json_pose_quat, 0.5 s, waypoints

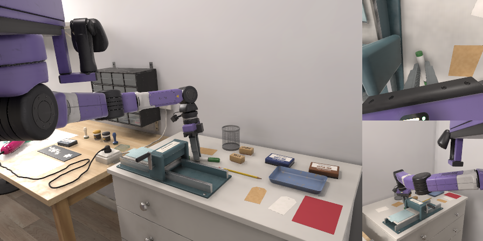R 763 467 21, 9 -20 -98, 44 89 -14, 15. Camera 575 -590 512, 12 95 -29, 99 -14 -6
{"arm": {"position": [0.763, 0.467, 0.021], "rotation": [0.068, 0.220, 0.969, -0.088], "gripper": 0.015}}

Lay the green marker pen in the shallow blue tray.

{"arm": {"position": [0.789, 0.442, 0.075], "rotation": [0.069, 0.225, 0.968, -0.086], "gripper": 0.000}}
